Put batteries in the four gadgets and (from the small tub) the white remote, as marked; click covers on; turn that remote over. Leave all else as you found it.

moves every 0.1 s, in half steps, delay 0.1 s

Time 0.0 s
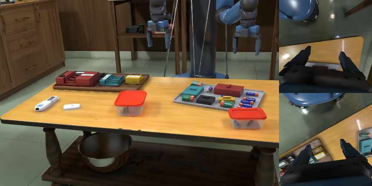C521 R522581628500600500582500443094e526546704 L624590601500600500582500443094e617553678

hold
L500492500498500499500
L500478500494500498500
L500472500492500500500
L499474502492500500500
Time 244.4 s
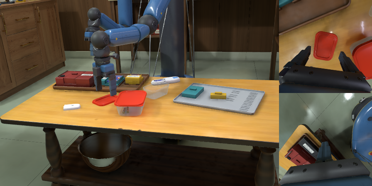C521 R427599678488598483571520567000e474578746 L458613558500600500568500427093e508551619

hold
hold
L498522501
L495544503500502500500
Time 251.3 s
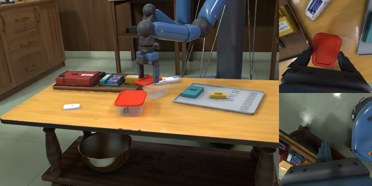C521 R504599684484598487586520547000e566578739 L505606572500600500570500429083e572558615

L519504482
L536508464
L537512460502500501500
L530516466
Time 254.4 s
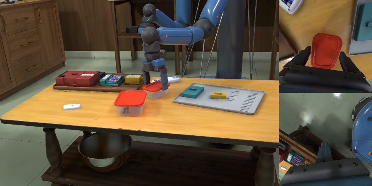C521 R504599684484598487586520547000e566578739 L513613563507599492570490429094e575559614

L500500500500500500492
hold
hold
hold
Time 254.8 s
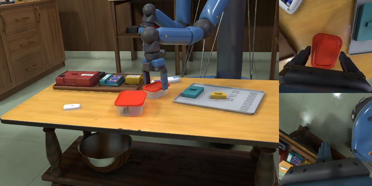C521 R504599684484598487586520547000e566578739 L513613563507599492570489429088e575559614

L500500500500500500492
hold
L500500500500500500492
hold
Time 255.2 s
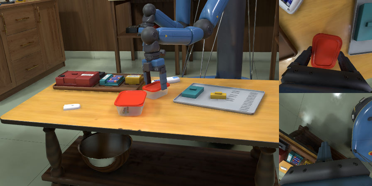C521 R504599684484598487586520547000e566578739 L513613563507599492570489429083e575559614

L500500500500500500492
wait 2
L500474500
L500446500
L500428500
L505426495500502500500
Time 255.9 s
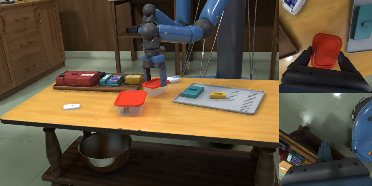C521 R504599684484598487586520547000e566578739 L513605563507599492570490429083e574559613

L525434476499508502500
L548450453499516504500
L570478432502524501500
L584502417505530497500
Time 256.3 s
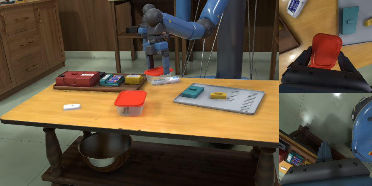C521 R504599684484598487586520547000e566578739 L520593556504600491563491423083e578559609

L590512410505532497500
L591512408502530499500
L591512408500530500500
L590512410499532502500
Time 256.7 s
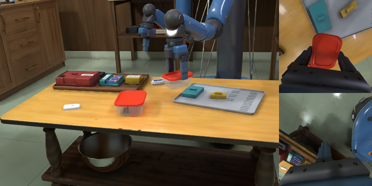C521 R504599684484598487586520547000e566578739 L542595534503600493541493409083e586558600

L590512410499532502500
L590512410498530499500
L591512408498530499500
L589512408498532499500
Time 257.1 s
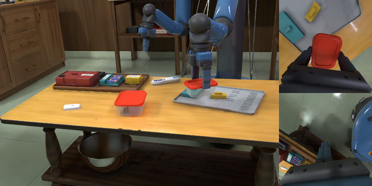C521 R504599684484598487586520547000e566578739 L560598516501600493521493403083e594554589

L591512408496532501500
L588512410496530501500
L585516413496528499500
L577520421494526498500
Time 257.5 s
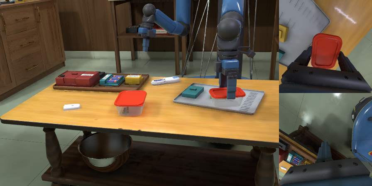C521 R504599684484598487586520547000e566578739 L579601496499600492498492400083e602543576

L551538449496516499500
L520552480498506499500
L501546496498502499500
L496530499498500499511
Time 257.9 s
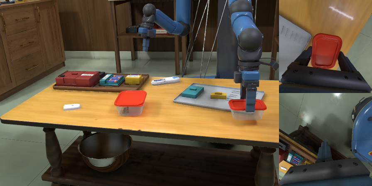C521 R504599684484598487586520547000e566578739 L589611487498599490488490401083e605535569

L498516499
hold
hold
hold
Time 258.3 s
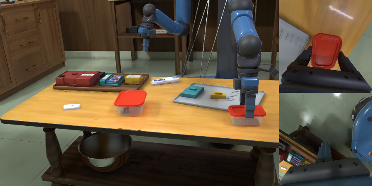C521 R504599684484598487586520547000e566578739 L589613487499599489488489401094e604533568

hold
hold
hold
hold
L499472502
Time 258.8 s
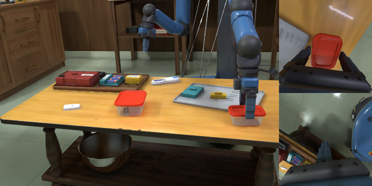C521 R504599684484598487586520547000e566578739 L588613487499599490488490401094e604533568

L498446506500502500492
L493448525502502501500
L489460551504504499500
L484478576504506499500
